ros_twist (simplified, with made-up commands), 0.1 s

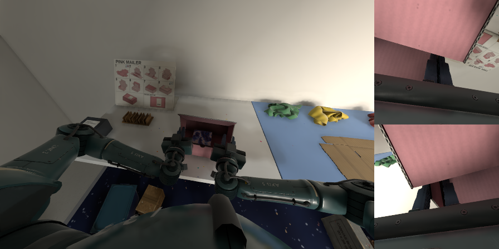R 486 -70 104, 99 -7 -11, 8 99 9, 23. L 488 129 107, 99 8 -10, -9 99 -12, 2. Base. Head 13 42. Camera 111 19 494, 72 17 -67, 23 -97 0

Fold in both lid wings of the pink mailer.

right_twist: {linear: {x: -0.001, y: 0.000, z: -0.006}, angular: {x: 0.00, y: 0.00, z: 0.00}}
right_gripper: {position: 0.060}
left_twist: {linear: {x: 0.000, y: 0.000, z: 0.000}, angular: {x: 0.00, y: 0.00, z: 0.00}}
left_gripper: {position: 0.001}
cmd_vel: {linear: {x: 0.000, y: 0.000}, angular: {z: 0.00}}
head: {pan: 0.00, tilt: 0.00}
